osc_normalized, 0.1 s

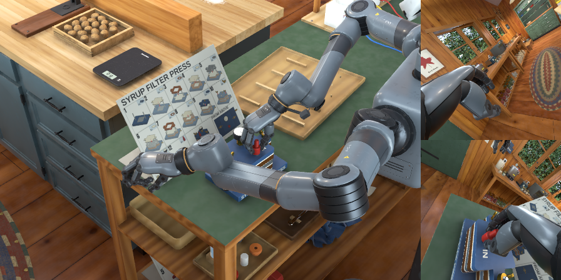R 465 98 131, 5 8 -100, 56 82 10, 13, tips 17 30 123, 25 62 124, 6 57 124, -13 38 60. L 545 506 270, 39 25 -89, -77 -45 -46, 40, tips 17 -18 124, 26 -75 125, 6 -75 124, -13 -40 66. Base. Camera -220 1238 1294, 46 -61 -65, -81 -58 -3

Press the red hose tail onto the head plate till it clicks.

[0.000, 0.000, -0.012, 0.000, 0.000, 0.000, 0.99, 0.000, 0.000, 0.000, 0.000, 0.000, 0.000, 0.000, 0.000, 0.000, 0.000, 0.000, 0.000, 0.000, 0.000, 0.000, 0.000, 0.000, 0.000, 0.16, 0.000, 0.000, 0.000, 0.000, 0.000, 0.000, 0.000, 0.000, 0.000, 0.000, 0.000, 0.000, 0.000, 0.000, 0.000]
